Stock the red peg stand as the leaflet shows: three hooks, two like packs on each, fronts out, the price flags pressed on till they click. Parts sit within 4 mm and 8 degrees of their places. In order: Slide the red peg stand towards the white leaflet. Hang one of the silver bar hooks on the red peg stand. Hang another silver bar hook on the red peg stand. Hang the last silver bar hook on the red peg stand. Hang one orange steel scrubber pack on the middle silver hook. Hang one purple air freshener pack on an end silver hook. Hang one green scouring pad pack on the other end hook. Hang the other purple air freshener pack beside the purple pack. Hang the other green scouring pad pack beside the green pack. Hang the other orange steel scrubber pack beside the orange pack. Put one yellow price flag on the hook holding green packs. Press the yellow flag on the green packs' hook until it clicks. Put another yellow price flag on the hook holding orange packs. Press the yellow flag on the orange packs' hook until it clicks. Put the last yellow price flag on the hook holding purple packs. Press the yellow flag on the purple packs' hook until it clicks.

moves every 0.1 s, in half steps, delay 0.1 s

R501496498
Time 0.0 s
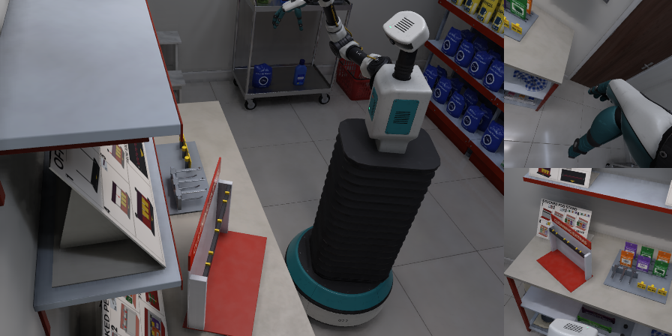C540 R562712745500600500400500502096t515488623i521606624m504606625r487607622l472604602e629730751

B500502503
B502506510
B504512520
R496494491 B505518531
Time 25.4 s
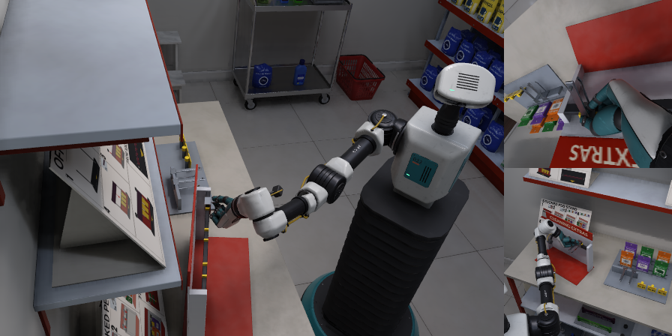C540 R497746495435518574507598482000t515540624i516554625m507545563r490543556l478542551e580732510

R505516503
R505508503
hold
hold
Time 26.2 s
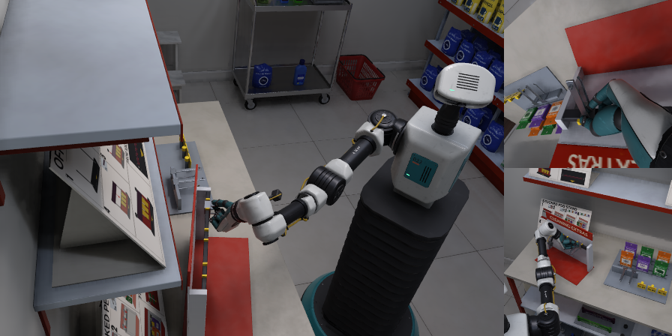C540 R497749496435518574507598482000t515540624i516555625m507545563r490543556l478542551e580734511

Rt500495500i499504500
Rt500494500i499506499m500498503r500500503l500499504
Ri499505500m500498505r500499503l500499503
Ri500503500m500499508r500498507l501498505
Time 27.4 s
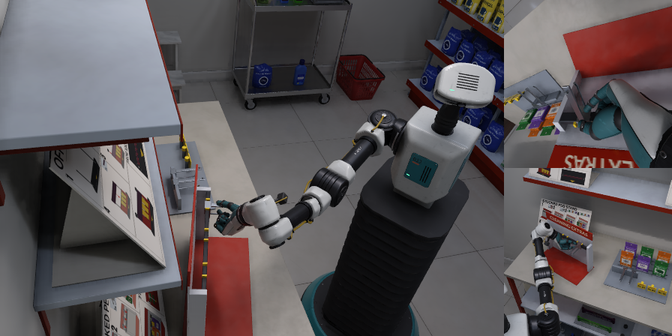C540 R502748491435518574507598482006t515531625i516562625m506543574r490541565l478540558e582734509

R550490469l500499501
R540492478
R529492484
hold
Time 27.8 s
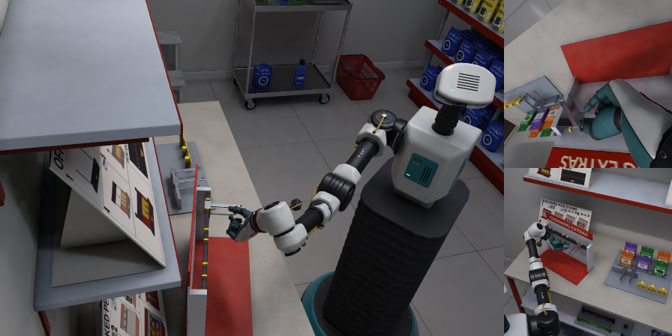C540 R510747485435518574507598482006t515531625i516562625m507543575r490541565l478539559e587735505

R508496498
hold
hold
R492474510499496502500
R481450521497494505500
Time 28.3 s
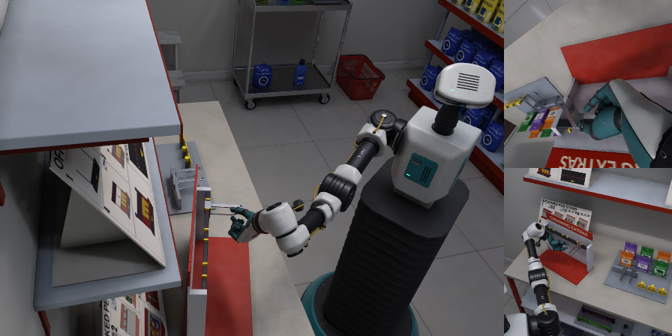C540 R511747485435518574507598482006t515531625i516562625m507543575r490541566l478539559e588735505

R462432547494492508500
R453432568494490508500
R447442590494492508500
R449456600494494508500
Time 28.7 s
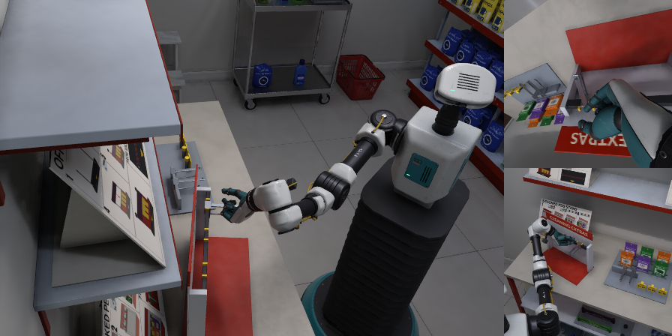C540 R502735494430518569504598479006t515531625i516562625m507543575r490541566l478539559e584737508

R451474609495494505500
R456488612495494505500
R463502615497494505500
R466514616497494505500
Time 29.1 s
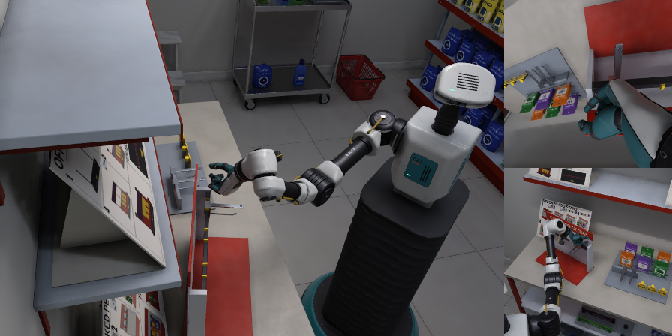C540 R492731516426518565501597475006t515531625i516562625m507543575r490541566l478539559e575744519

R467530612499494504500
R469544605499494504500
R471560596501492504500
R473574587502492501500
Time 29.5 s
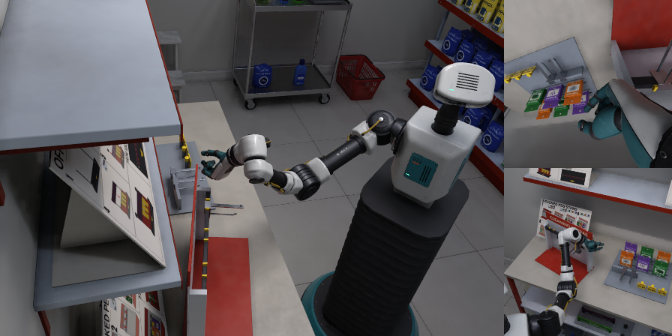C540 R485738537423516561500597474006t515531625i516562625m507543575r490541566l478539559e568756537

R475588572502494500500
R477596562501496498500
R480604551500496498500
R482606544500496498500
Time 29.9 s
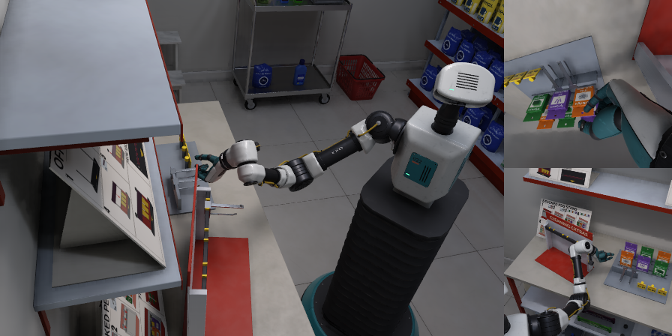C540 R479757551420516558501597475006t515531625i516562625m507543575r490541566l478539559e567767559

R483610539
R484608535500498498500
R489598530500496498500
R494582524502496500500
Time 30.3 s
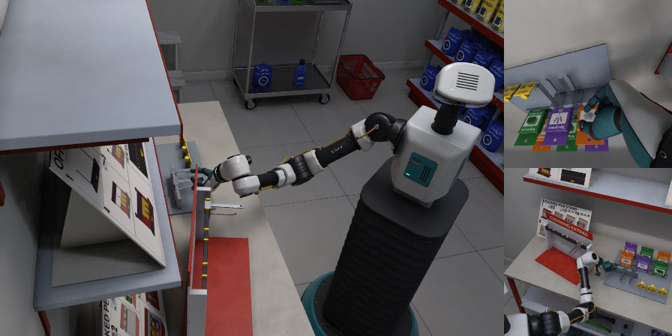C540 R475779559420517557503597475006t515531625i516562625m507543575r490541566l478539559e571774573

R496562517502494501500
R499544511
R500520506
hold
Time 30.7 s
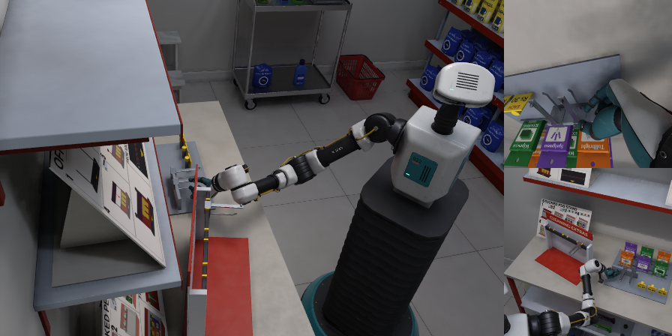C540 R473791562418516555503597476006t515531625i516562625m507543575r490541566l478539559e574777578

R502496500
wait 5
R502494500
hold
hold
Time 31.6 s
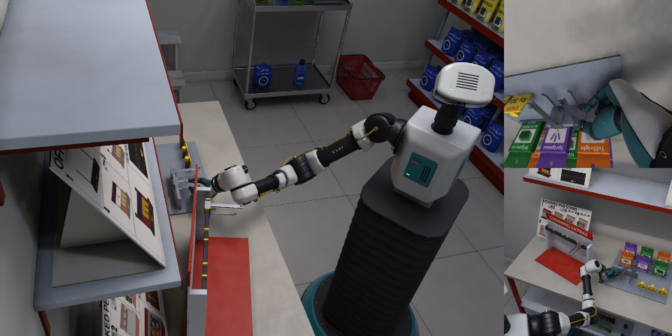C540 R473791562418516555503597476006t515531625i516562625m507543575r490541566l478539559e574778578

hold
R489498507499500504500
R476500512500498506500
R468500519
R470500518
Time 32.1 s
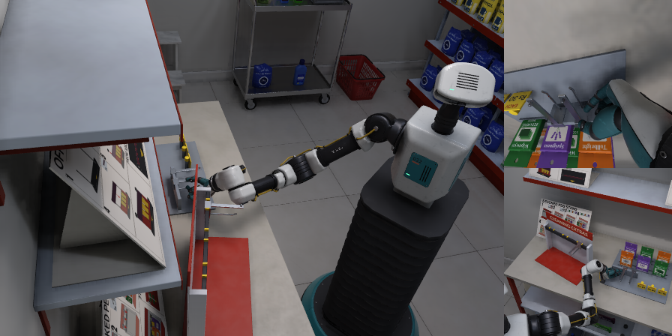C540 R470792563417514554501597476006t515531625i516562625m507543575r490541566l478539559e574777578

R475498515
R485498512
R494496508
hold
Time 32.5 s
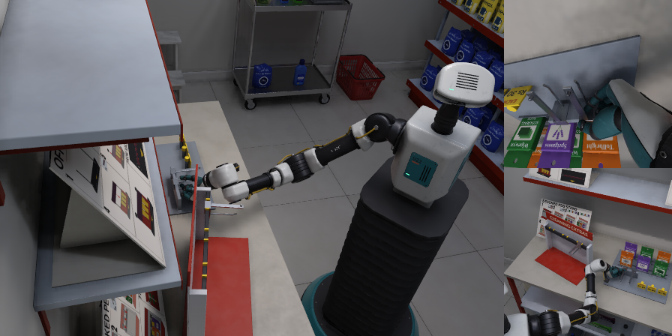C540 R465792566417514554501597476006t515531625i516562625m507543575r490541566l478539559e571775577

R502494500
hold
R502496500
hold
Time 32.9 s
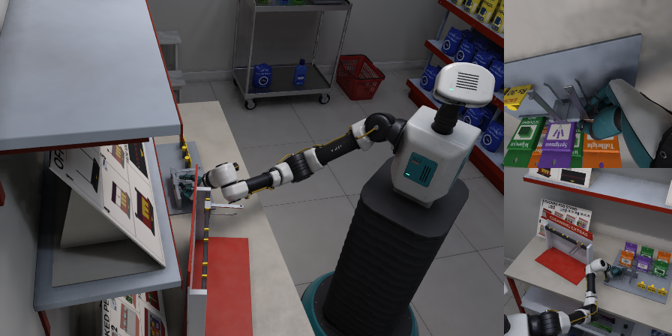C540 R464792566417514554501597476006t515531625i516562625m507543575r490541566l478539559e571774577

Rt500506499i500496500
hold
Rt500506500i500496500
Rt500504500i500496500
